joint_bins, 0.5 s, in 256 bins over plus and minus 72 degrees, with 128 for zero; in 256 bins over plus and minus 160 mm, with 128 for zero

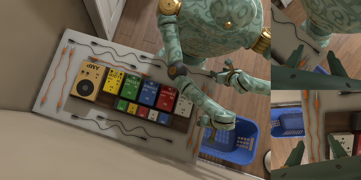R joints 101 -22 -51 46 109 -144 -77, 574 120 968, 9 3 -100, 20 -98 -1, 58. L joints 132 46 -101 134 162 -85 135, 291 108 971, -43 -25 -87, -52 85 1, 58. Torso joints 196. Base. Camera 687 -208 1944, -16 -6 -98, -33 94 0

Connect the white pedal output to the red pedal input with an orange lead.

134 130 119 122 114 153 107 134 108 129 123 111 128 125 109 134 127 128 128 128
